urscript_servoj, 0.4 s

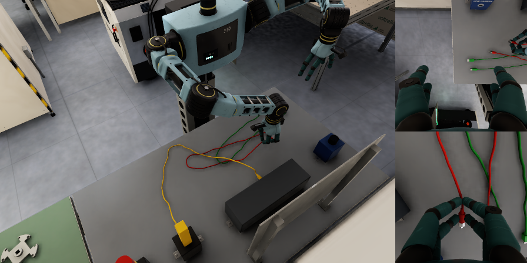R joints 84 3 -110 79 -93 69 93, 437 46 55, 0 0 -100, -96 28 -1, 0, tips 18 -5 132, 19 9 131, -19 13 131, -19 -10 131. L joints 137 77 -125 123 -76 94 -47, 383 312 281, 0 0 -100, 0 -100 0, 112, tips 19 66 131, 19 -66 131, -19 -66 131, -19 66 131. Torso joints 785. Base. Camera 846 -512 966, -54 28 -79, 53 84 -6
servoj([1.4681, 0.0604, -1.9145, 1.3810, -1.6170, 1.2068, 1.6287]) # right
rq_move(255) # right
set_thumb([0.018, -0.005, 0.132]) # right
set_index([0.019, 0.009, 0.131]) # right
set_middle([-0.019, 0.013, 0.131]) # right
set_ring([-0.019, -0.010, 0.131]) # right
servoj([2.3957, 1.3357, -2.1866, 2.1404, -1.3202, 1.6387, -0.8134]) # left
rq_move(0) # left
set_thumb([0.019, 0.066, 0.131]) # left
set_index([0.019, -0.066, 0.131]) # left
set_middle([-0.019, -0.066, 0.131]) # left
set_ring([-0.019, 0.066, 0.131]) # left
set_torso([0.785])
set_base([0.000, 0.000, 0.0000])

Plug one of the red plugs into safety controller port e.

servoj([1.5359, 0.4201, -1.9341, 1.6413, -1.6342, 1.1998, 2.1065]) # right
set_thumb([0.018, 0.018, 0.118]) # right
set_index([0.019, -0.023, 0.111]) # right
set_middle([-0.019, -0.019, 0.112]) # right
set_ring([-0.019, 0.020, 0.112]) # right
servoj([2.3958, 1.3388, -2.1873, 2.1408, -1.3224, 1.6397, -0.8156]) # left
set_base([0.000, 0.000, 0.0001])
